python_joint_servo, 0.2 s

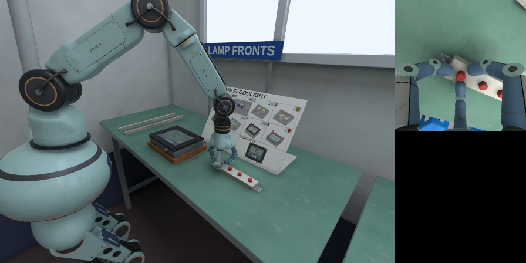R joints 31 45 97 7 31 49, 435 -276 17, 1 -1 -100, 8 -100 1, 25, tips 0 -21 132, 18 10 132, -18 10 132. Torso joints 291. Base. Camera -19 -722 450, 55 73 -41, 80 -61 -1
arm.servo_j([0.540, 0.793, 1.690, 0.115, 0.549, 0.860])
arm.gripper.move(0.025)
arm.move_thumb(0.000, -0.021, 0.132)
arm.move_index(0.018, 0.010, 0.132)
arm.move_middle(-0.018, 0.010, 0.132)
torso.move(0.291)
base.move(0.000, 0.000, 0.000)

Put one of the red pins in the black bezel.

arm.servo_j([0.539, 0.795, 1.689, 0.114, 0.548, 0.860])
arm.gripper.move(0.016)
arm.move_thumb(0.000, -0.016, 0.132)
arm.move_index(0.014, 0.008, 0.132)
arm.move_middle(-0.014, 0.009, 0.132)
